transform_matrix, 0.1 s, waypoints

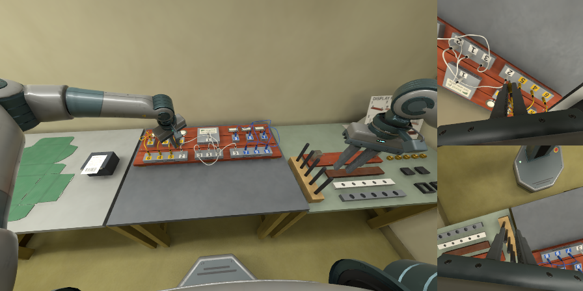R 393 -461 262, 0 0 -100, 42 91 0, 26. L 648 162 163, 27 6 -96, -64 76 -13, 11. Base. Camera 135 -8 682, 69 -5 -73, -8 -100 0
right matrix: -0.907 0.422 0.002 0.393 0.422 0.907 -0.001 -0.461 -0.003 0.000 -1.000 0.262; gripper: 0.026
left matrix: -0.719 -0.641 0.268 0.648 -0.652 0.756 0.056 0.162 -0.238 -0.135 -0.962 0.163; gripper: 0.011
base: 0.000 0.000 0.000

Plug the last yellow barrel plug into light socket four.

right matrix: -0.907 0.422 0.002 0.392 0.422 0.907 -0.001 -0.462 -0.003 0.000 -1.000 0.261
left matrix: -0.687 -0.573 0.447 0.712 -0.549 0.812 0.196 0.185 -0.476 -0.111 -0.873 0.169; gripper: 0.000
base: 0.000 -0.001 -0.001
